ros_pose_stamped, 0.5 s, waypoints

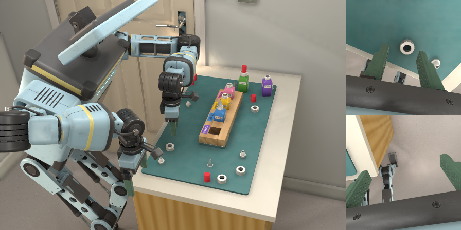R 385 -314 181, 0 0 -100, 0 -100 0, 110. L 401 34 101, 0 1 -100, 19 -98 -1, 45. Base. Camera 775 -1111 1074, -25 76 -60, 96 27 -6
right_pose: {position: {x: 0.3846, y: -0.3139, z: 0.1813}, orientation: {x: 1.000, y: 0.000, z: 0.002, w: 0.000}}
right_gripper: {position: 0.1100}
left_pose: {position: {x: 0.4012, y: 0.0343, z: 0.1013}, orientation: {x: -0.995, y: -0.095, z: -0.003, w: 0.004}}
left_gripper: {position: 0.0449}
base: {forward: 0.0000, left: 0.0000, turn_left: 0.000}

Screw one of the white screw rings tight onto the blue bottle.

right_pose: {position: {x: 0.3844, y: -0.3139, z: 0.1813}, orientation: {x: 1.000, y: 0.000, z: 0.002, w: 0.000}}
left_pose: {position: {x: 0.3839, y: 0.0167, z: 0.0588}, orientation: {x: -0.995, y: -0.095, z: -0.002, w: 0.003}}
base: {forward: 0.0000, left: 0.0001, turn_left: 0.000}
